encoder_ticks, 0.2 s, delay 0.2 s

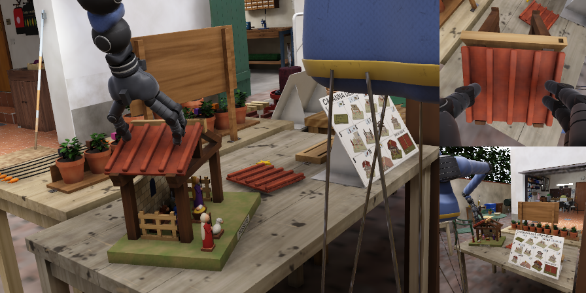R joints 105 -20 -123 97 -77 7 -8, 598 189 290, 22 -39 -89, -87 -50 0, 112, tips 0 -68 177, 15 66 178, -15 66 178. Torso joints 907. Base. Camera -355 817 554, 73 -64 -26, -67 -73 -9
3247,1818,652,3152,1167,2131,1962,112,0,-68,177,15,66,178,-15,66,178,907,0,0,2048

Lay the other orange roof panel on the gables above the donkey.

3316,1933,687,3262,1181,2145,1982,112,0,-68,177,15,66,178,-15,66,178,907,0,0,2048
